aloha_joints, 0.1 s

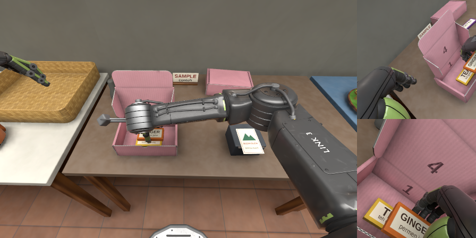R joints 83 0 -96 95 46 -88 97, 451 109 113, -1 0 -100, 100 1 -1, 47, tips 15 15 124, 21 76 126, 4 77 125, -12 77 121, -28 72 109. L joints 93 88 -64 106 110 -82 1, 392 379 344, -7 -15 -99, -90 43 0, 96, tips 15 12 123, 21 -104 125, 4 -107 125, -13 -107 122, -28 -103 103. Torso joints 426. Base. Head 0 49. Camera 100 4 592, 66 0 -75, 0 -100 0
[1.626, 1.531, -1.108, 1.853, 1.914, -1.426, 0.009, 1.00, 0.015, 0.012, 0.123, 0.021, -0.104, 0.125, 0.004, -0.107, 0.125, -0.013, -0.107, 0.122, -0.028, -0.103, 0.103, 1.447, 0.006, -1.681, 1.655, 0.806, -1.539, 1.695, 0.49, 0.015, 0.015, 0.124, 0.021, 0.076, 0.126, 0.004, 0.077, 0.125, -0.012, 0.077, 0.121, -0.028, 0.072, 0.109, 0.426, 0.000, 0.000, 0.000, 0.002, 0.850]

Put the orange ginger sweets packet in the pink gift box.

[1.628, 1.531, -1.107, 1.853, 1.915, -1.427, 0.010, 1.00, 0.015, 0.012, 0.123, 0.021, -0.105, 0.124, 0.004, -0.106, 0.126, -0.013, -0.107, 0.122, -0.028, -0.105, 0.102, 1.403, -0.054, -1.649, 1.476, 0.769, -1.477, 1.593, 0.34, 0.015, 0.027, 0.122, 0.021, 0.068, 0.125, 0.004, 0.073, 0.124, -0.012, 0.076, 0.121, -0.028, 0.072, 0.109, 0.426, 0.000, 0.000, 0.000, 0.002, 0.850]
